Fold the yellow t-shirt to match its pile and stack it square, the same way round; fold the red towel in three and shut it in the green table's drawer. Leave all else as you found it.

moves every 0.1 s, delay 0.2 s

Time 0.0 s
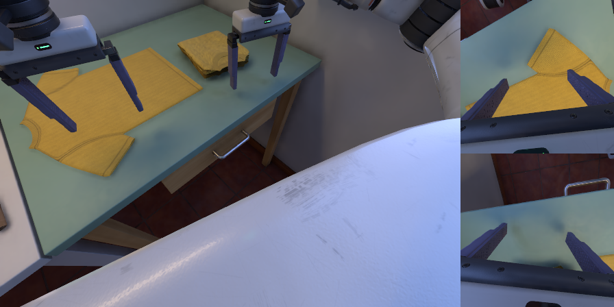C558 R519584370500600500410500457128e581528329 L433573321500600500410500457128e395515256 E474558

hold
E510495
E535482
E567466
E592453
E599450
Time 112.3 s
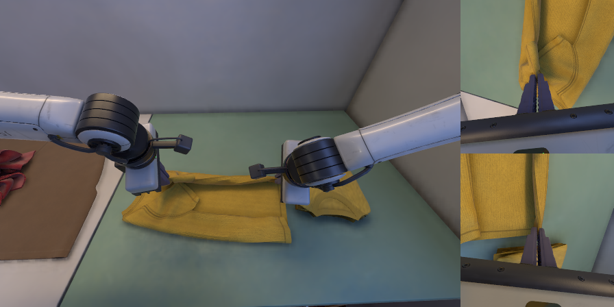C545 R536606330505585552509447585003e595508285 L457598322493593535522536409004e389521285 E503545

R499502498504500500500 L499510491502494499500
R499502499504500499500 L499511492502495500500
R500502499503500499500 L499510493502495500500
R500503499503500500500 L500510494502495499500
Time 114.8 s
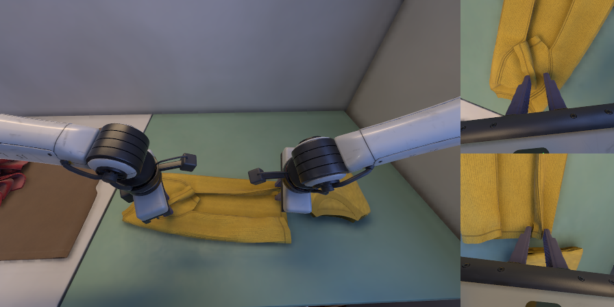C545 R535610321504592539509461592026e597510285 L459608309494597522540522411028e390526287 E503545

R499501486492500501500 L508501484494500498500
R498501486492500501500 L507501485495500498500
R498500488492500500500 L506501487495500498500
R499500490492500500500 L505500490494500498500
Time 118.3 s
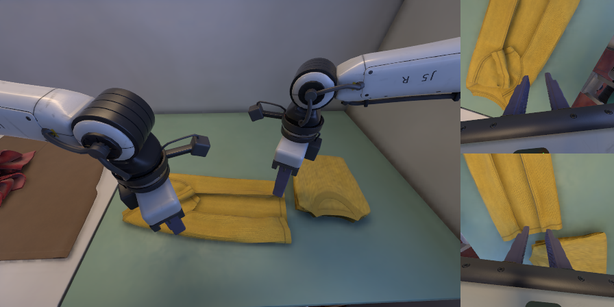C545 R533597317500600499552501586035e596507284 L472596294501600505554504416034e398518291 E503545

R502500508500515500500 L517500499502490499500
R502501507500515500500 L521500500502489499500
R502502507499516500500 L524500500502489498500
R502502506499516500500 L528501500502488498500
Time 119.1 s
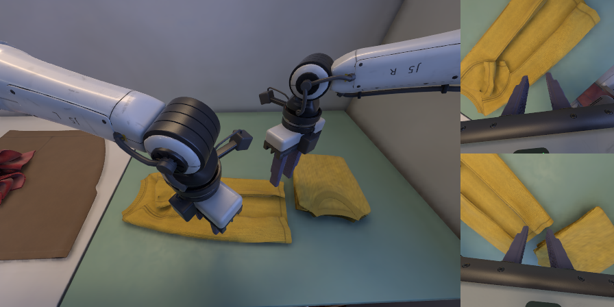C545 R534597323500600497584501555038e593506285 L491596293501599512578507438037e419515300 E503545

R501505504500516500500 L540504500503487497500
R501505503500515499500 L536504501503487497500
R501505503500515499500 L532504501502487497500
R501505503500514500500 L526504501502488498500
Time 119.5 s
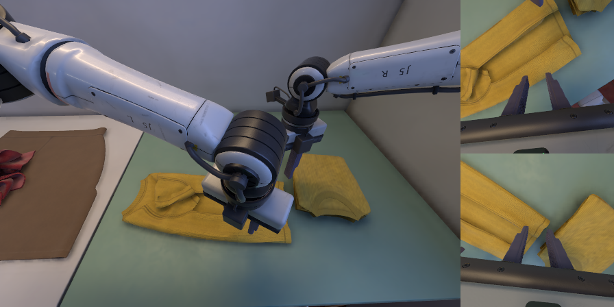C545 R535599326500600497595501532038e592507286 L509598293502599516589505455037e438514303 E503545

R501505502500512500500 L520505500502490498500
R500505501500509500500 L516505500501493498500
R499505500500506500500e496498501 L513505501501495498500
R500505500500504500500 L512506501501496499500
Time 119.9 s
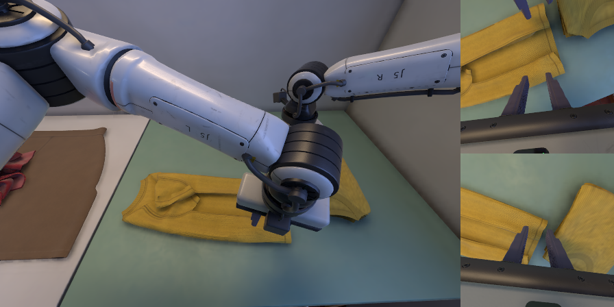C545 R535602327500600497599501511038e591507287 L521600293501598519596504473037e451515302 E503545

R501505500500504500500 L511506500500497499500
R501506500500504500500 L510506500500497499500
R500506501500504500500 L509507501500497499500
R500505500500504499500 L507507501501497499500
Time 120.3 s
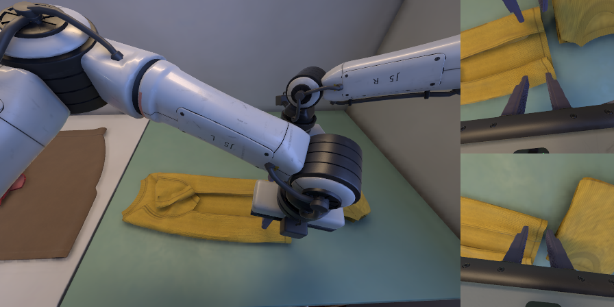C545 R535604327499600496600501503038e590507287 L527602294502598520598503479037e456517302 E503545

R500505500500504499500 L506507500501497499500
R500505500500503500500 L505506500500497499500
R500505501500503500500 L505506501500498499500
R500505500500503500500 L504506500500498499500
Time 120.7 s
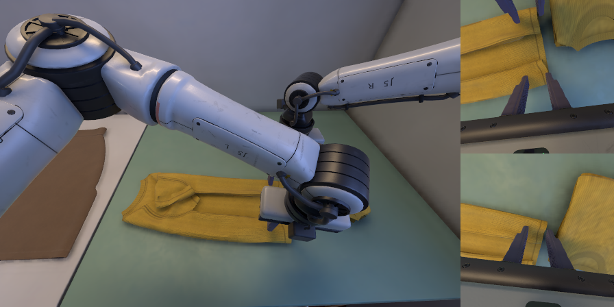C545 R535606327500600496600500496038e590508288 L530605294502598521599501484037e460519301 E503545

R500504500500503500500 L502506500500497500500
R500504500500503500500 L501506500500498500500
R500503500500502500500 L501505500500498499500
R500502500500501500500 L500503500
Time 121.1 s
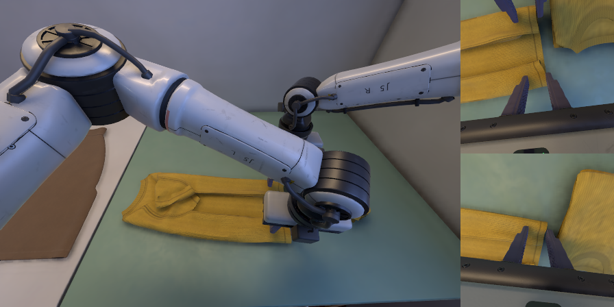C545 R536609327500600496600500492038e589509288 L532608294502598521599501488037e462520301 E503545

hold
hold
hold
hold
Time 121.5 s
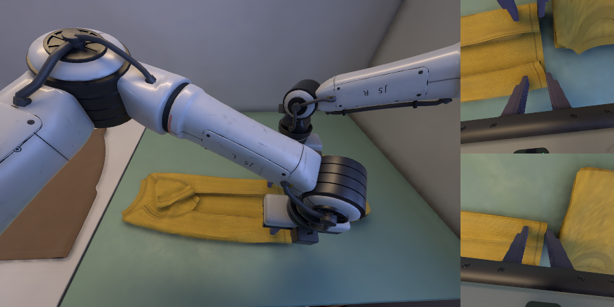C545 R536610327500600496599500490038e589509288 L532610294502598521599500490037e462521301 E503545

R499500500 L499500500
R496501500 L497501499
R494501501 L495502499
R496501501
R499501500 L499502500
R500502499 L500503500
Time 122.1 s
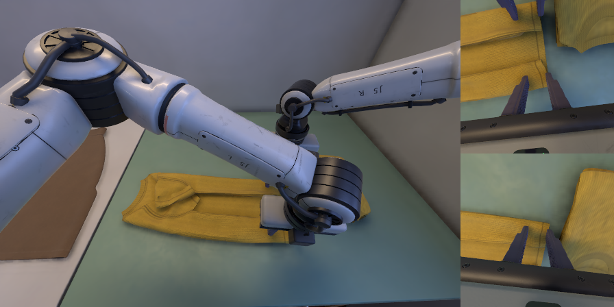C545 R534610327500600496599500490038e588509289 L531610294502598521599500490037e461521302 E503545

L500503500
R500502500500500500497 L500502500
R500501500500500500509 L500502500
R500501500 L500503501
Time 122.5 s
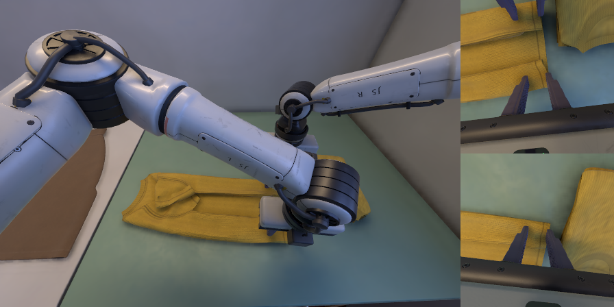C545 R534610327500600496599500490038e588510289 L531611294502598521599500490037e461522302 E503545

R500501500
R500502500
hold
R500501500 L500501500
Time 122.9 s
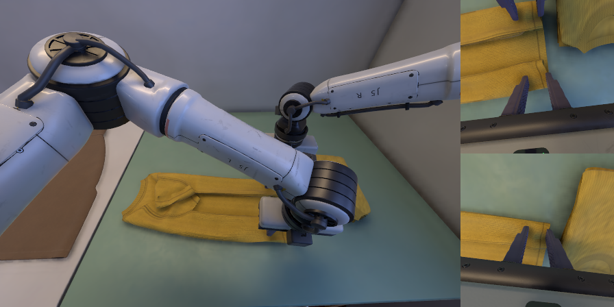C545 R534611327500600496599500490037e588510290 L530612294502598521599500490037e461522302 E503545

R500501500 L500502500
R500502500
L501501500
R501501500 L501502500
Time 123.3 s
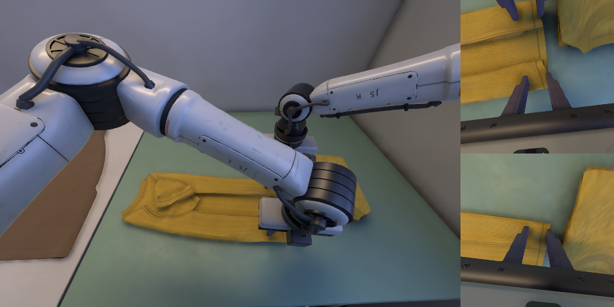C545 R534612327500600496599500490037e587510290 L530612294502598521599500490037e461523302 E503545

R500501500500500500496 L500502500500500500496
R500502500 L499501501
R499502500500500500490 L499501501500500500491
R499501500500500500490 L499502501
